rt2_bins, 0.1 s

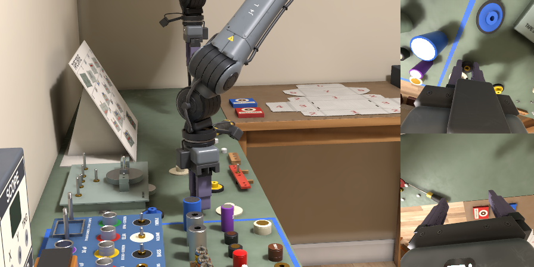R 138 -223 180, 1 3 -100, 6 -100 -3, 94. L 177 541 28, 0 0 -100, 29 -96 0, 25. Base. Camera 267 1793 526, -7 -96 -27, -100 8 -2

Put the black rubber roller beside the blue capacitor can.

0 128 128 128 128 128 128 0 126 134 126 128 128 132 255 128 128 128
